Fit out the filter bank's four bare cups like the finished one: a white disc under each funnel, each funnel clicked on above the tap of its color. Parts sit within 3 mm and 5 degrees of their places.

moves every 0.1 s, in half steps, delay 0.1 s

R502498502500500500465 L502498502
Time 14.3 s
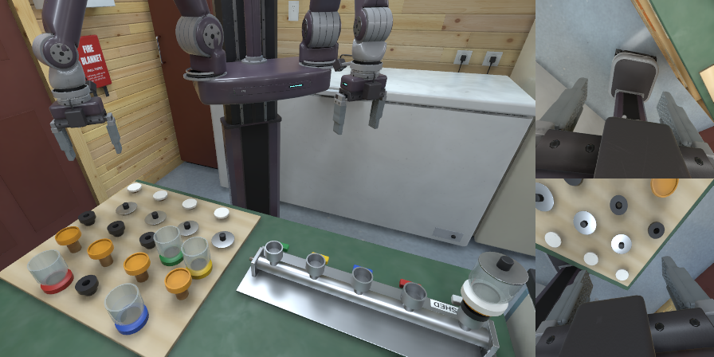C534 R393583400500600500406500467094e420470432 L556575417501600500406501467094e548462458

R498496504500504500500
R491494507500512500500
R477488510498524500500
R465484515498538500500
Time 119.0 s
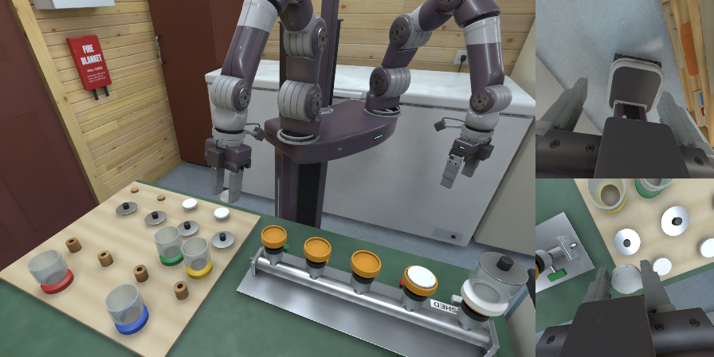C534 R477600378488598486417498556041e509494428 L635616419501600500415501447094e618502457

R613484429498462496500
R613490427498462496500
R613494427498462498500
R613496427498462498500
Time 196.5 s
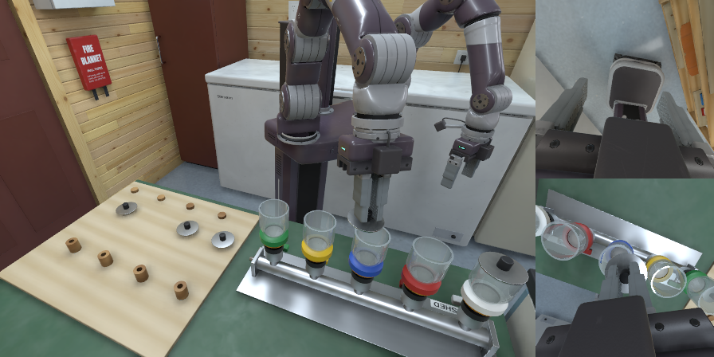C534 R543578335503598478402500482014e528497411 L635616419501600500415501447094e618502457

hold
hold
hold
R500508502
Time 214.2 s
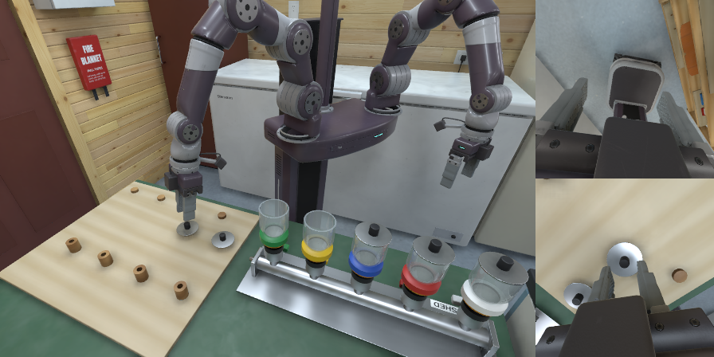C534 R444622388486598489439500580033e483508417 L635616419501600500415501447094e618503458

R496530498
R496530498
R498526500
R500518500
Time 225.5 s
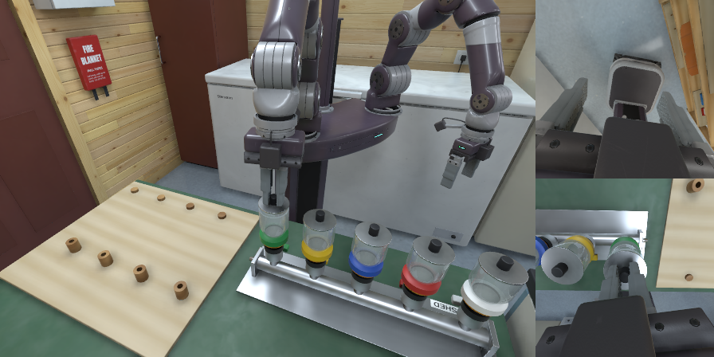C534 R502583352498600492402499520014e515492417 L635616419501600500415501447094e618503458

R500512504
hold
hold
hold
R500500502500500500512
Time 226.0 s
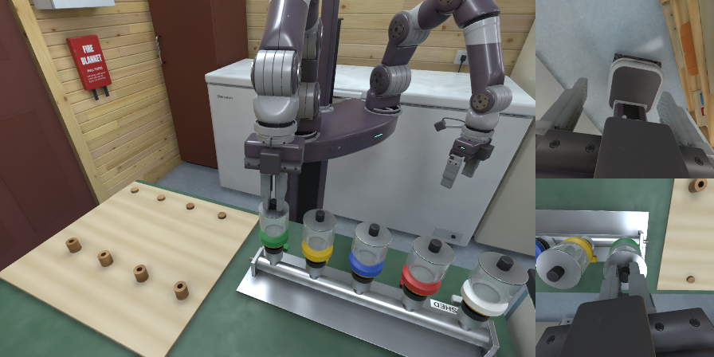C534 R502585352498600491402499520014e515493416 L635616419501600500415501447094e618503458

hold
hold
hold
hold
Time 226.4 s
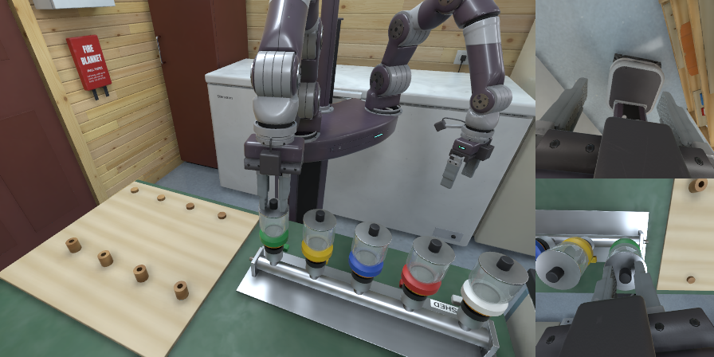C534 R502585352498600492402499520026e515493416 L635616419501600500415501447094e618503458

hold
R500484504
R501468506
R502452518498500500500
R507442537494500501540
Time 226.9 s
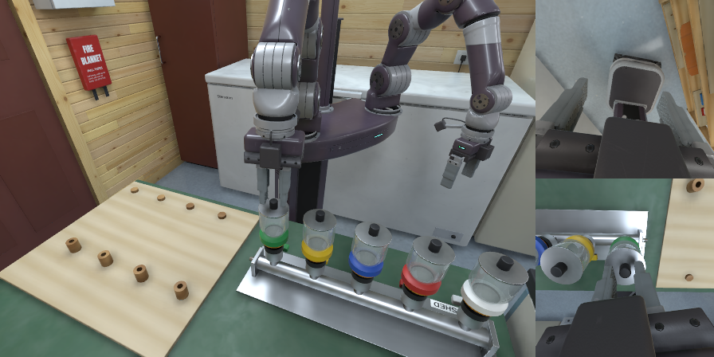C534 R502581353498600491402500520026e515492417 L635616419501600500415501447094e618503458

R512442567488500503540
R518448594482500502540
R520464598482500502529
R517480586486500501500
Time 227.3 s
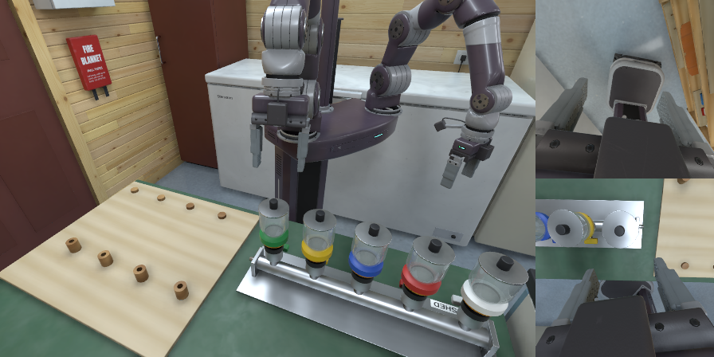C534 R505570367496598480402500520089e519487437 L635616419501600500415501447094e618503458

R511492557492500501500
R505496533496500500500
hold
R500500504
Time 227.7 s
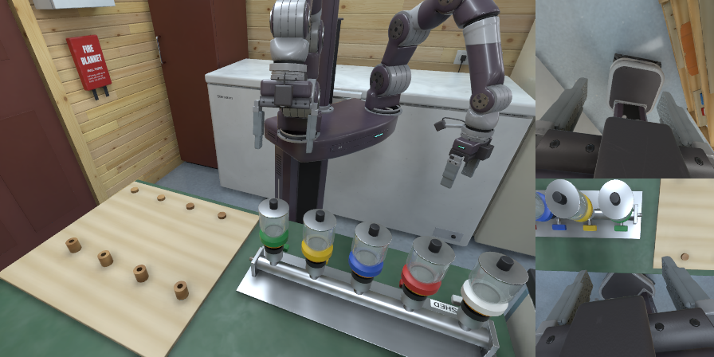C534 R507568378495596474402500520094e523486454 L635616419501600500415501447094e618503457

hold
hold
hold
hold
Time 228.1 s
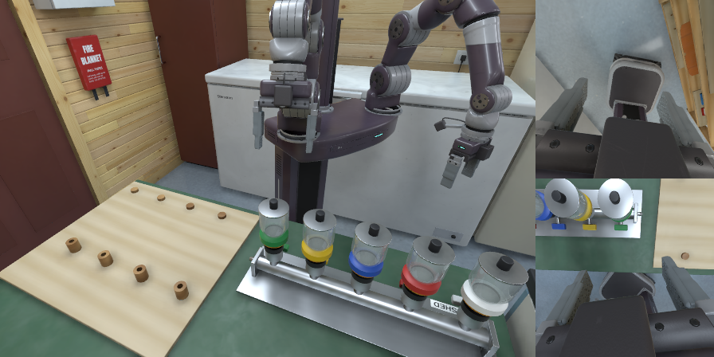C534 R507569378495597475402501520094e523485455 L635616419501600500415501447094e618503458

hold
hold
hold
hold
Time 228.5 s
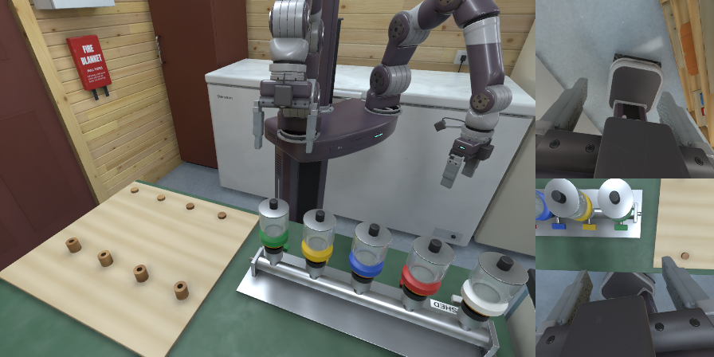C534 R507569378495597475402501520094e523485455 L635616419501600500415501447094e618503458

done
